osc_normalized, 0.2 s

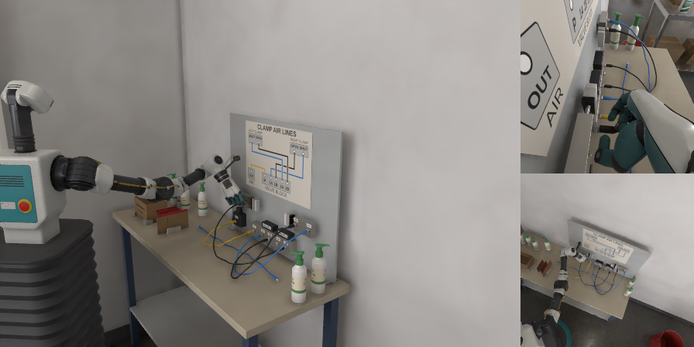R 480 -682 188, 34 -37 -86, -89 -42 -17, 14, tips 17 27 106, 17 68 108, 6 43 74, -10 40 66, -21 39 59. Base. Camera -1330 -900 809, 96 7 -26, 7 -100 0

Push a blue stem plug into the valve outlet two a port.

[-0.037, 0.041, 0.101, 0.000, 0.000, 0.000, 0.72, 0.000, 0.000, 0.000, 0.000, 0.000, 0.000, 0.000, 0.000, 0.000, 0.000, 0.000, 0.000, 0.000, 0.000, 0.000, 0.000, 0.000, 0.000]
